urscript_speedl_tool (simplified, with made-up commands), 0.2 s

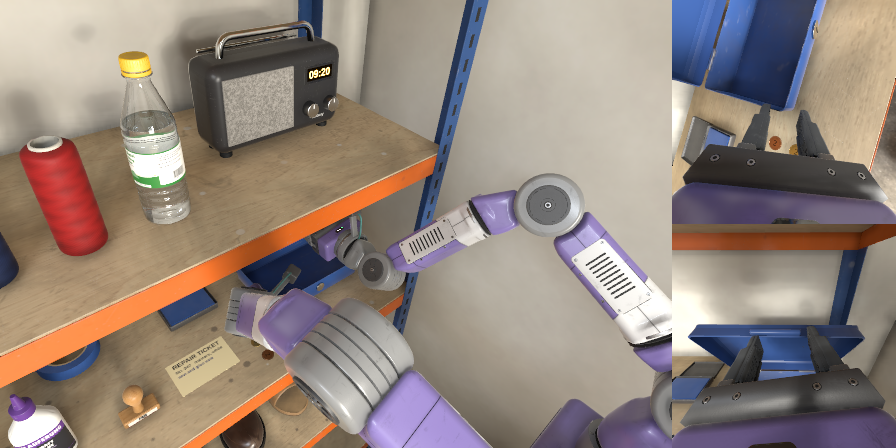R -27 562 735, -66 -1 75, 74 -18 65, 63. L -92 708 585, 4 76 65, 66 46 -59, 38. Camera 1606, 4 63 78, 100 -6 0

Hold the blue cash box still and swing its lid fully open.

right: speedl(in_tool([0.061, 0.013, 0.171, -0.01, 0.22, -0.01]), a=5)
right: rq_move(84)
left: speedl(in_tool([0.000, 0.000, 0.000, 0.00, 0.00, 0.00]), a=5)
left: rq_move(152)
